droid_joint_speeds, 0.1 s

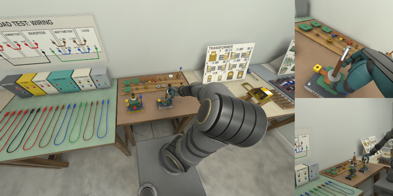R joints -30 -4 -62 132 57 40 -66, 407 -66 86, 0 39 -92, 100 -1 0, 27, tips 13 12 104, 13 67 105, 6 37 62. Torso joints 475. Base. Head -10 52. Camera 13 145 613, 61 -11 -79, -17 -99 0

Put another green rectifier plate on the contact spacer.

[0.00, -0.02, 0.00, 0.00, -0.03, 0.00, 0.02, 0.66, 0.000, 0.000, 0.000, 0.000, 0.000, 0.000, 0.000, 0.000, 0.000, 0.000, 0.000, 0.000, 0.00, 0.00, 0.00]
